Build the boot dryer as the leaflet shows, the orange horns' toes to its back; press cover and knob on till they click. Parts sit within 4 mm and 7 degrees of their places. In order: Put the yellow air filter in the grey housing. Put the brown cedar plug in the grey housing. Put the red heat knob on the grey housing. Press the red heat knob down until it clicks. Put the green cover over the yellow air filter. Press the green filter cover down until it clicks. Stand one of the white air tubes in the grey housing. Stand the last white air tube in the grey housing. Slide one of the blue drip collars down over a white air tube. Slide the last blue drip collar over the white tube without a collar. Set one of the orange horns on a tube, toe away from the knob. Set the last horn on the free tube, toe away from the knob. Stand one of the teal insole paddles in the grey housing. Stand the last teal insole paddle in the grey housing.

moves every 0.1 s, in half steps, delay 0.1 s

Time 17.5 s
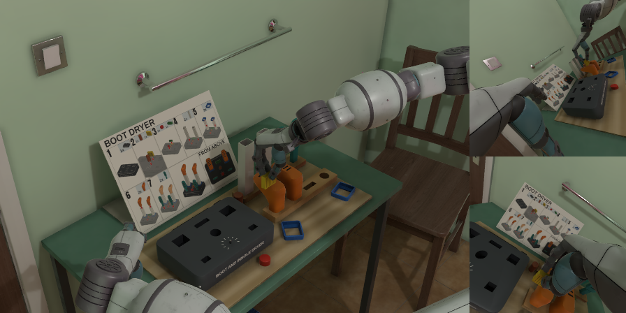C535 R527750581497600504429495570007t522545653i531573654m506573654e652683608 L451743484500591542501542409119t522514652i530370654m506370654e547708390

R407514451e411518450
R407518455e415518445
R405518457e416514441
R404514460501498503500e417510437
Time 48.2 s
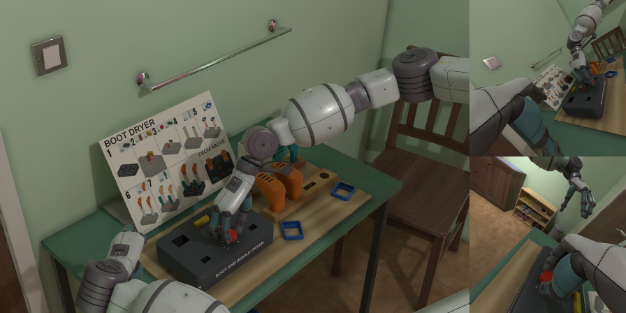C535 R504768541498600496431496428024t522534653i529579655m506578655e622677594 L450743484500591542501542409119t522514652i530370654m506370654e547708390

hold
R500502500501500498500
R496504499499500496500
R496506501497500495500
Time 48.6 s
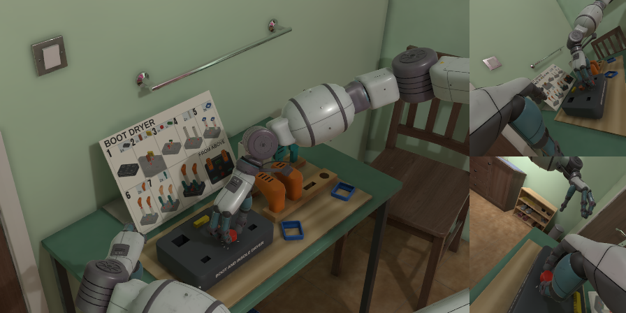C535 R504768541498600497431496428024t522534653i530579654m506578655e622677593 L450743484500591542501542409119t522514652i530370654m506370654e547708390

R497510501497500495500
R497512501
R498512499
R500514500
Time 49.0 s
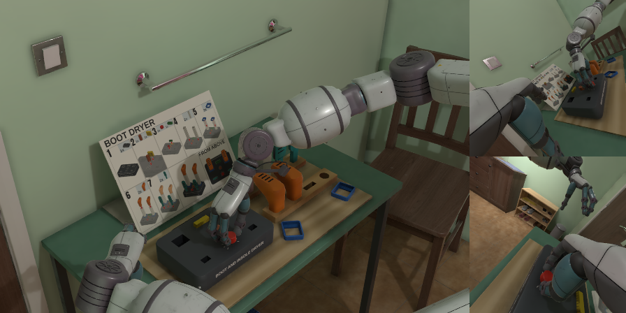C535 R503770541501600495431498428024t522534653i530579654m506578655e620679592 L450743484500591542501542409119t522514652i530370654m506370654e547708390

R500514500
R500512500
hold
hold
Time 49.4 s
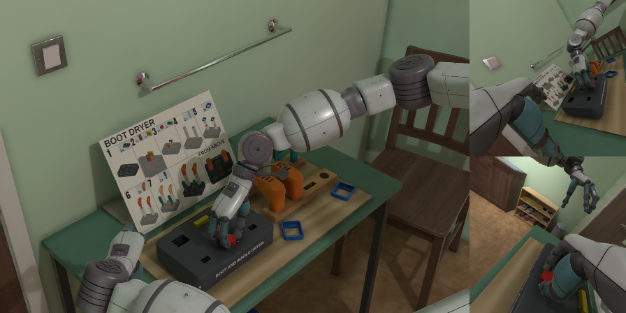C535 R503772541501600495431497428024t522534653i530579654m506578654e620681591 L450743484500591542501542409119t522514652i530370654m506370654e547708390

Rt501509498i500495499m501496499
R500502500t501510498i500494499
Rt501511498
hold
Rm500496498
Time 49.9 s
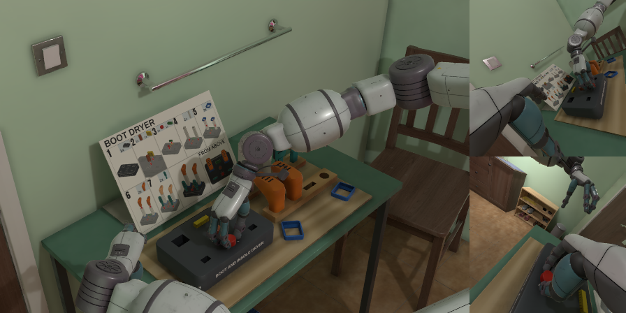C535 R503772541501600495431497428023t522534653i530578654m506578654e620681591 L451743484500591542501542409119t522514652i530370654m506370654e547708390

hold
Rt500505499i500497499m500498499
Rt500500499i500499500m500500501
Rt500499500i500501500m500501500
Ri500501500m500501500
Rt500499500i500502500m500501500
Rm500502500
Rt500497500i500504500m500504500
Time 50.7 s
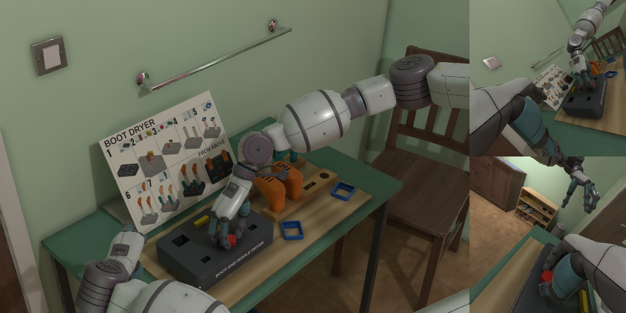C535 R503773541501600495431498428028t521532653i530580655m506580655e620681591 L450743484500591542501542409119t522514652i530370654m506370654e547708390

Ri500503500
Rt500499500i500503500m500504500
Rt500501500m500502500
hold
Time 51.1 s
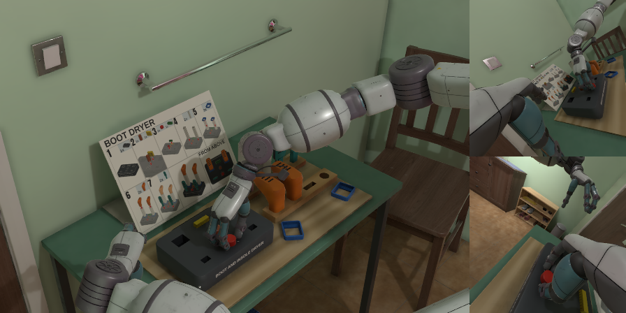C535 R503773541501600495431498428034t521530653i530584655m506584654e620681591 L450743484500591542501542409119t522514652i530370654m506370654e547708390

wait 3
R500492500
R500478500
R492470493499500502500
R476478477498502506500e487490494
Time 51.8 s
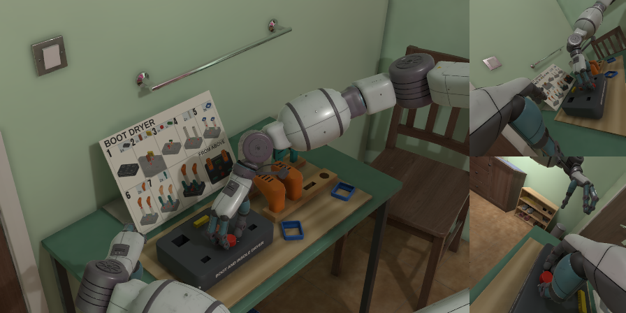C535 R503770541501600495431498428033t521531653i530584655m506585654e620680591 L450743484500591542501542409119t522514652i530370654m506370654e547708390

R473498474498502508500e483500488
R482518484
R492528498501500503500
R500540500t499501500
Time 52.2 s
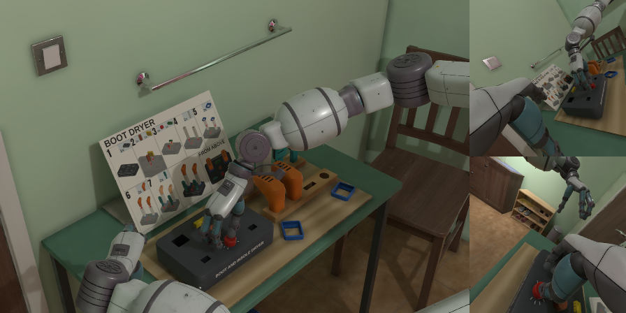C535 R498768537497600494430494429033t522531653i530584655m506585654e617679589 L451743484500591542501542409119t522514652i530370654m506370654e547708390

R502542501
R502542501
R500536500
R500526500t498499501
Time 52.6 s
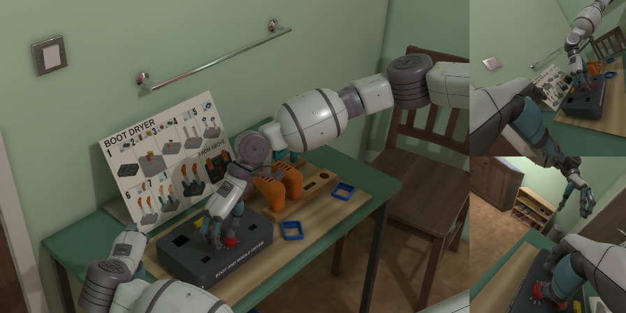C535 R498768537498600496430496429032t522532652i530584655m506585654e616679588 L452743484499591542501542409119t522514652i530370654m506370654e547708390

R500512500
R499494502
R499482502t499499501
R499474502
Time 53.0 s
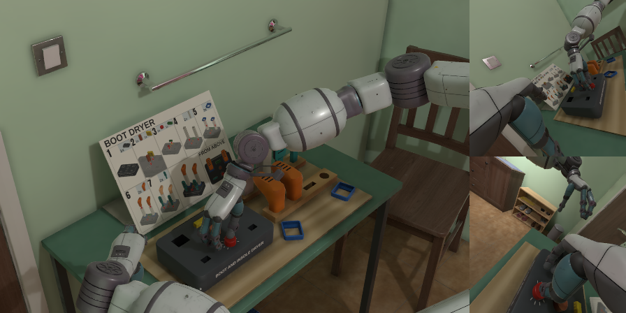C535 R498768536499600496430496429032t521532653i530584655m506585654e616679589 L451744484500591542501542409119t522514652i530370654m506370654e547708390

R502478501t501500500
hold
hold
R497502501
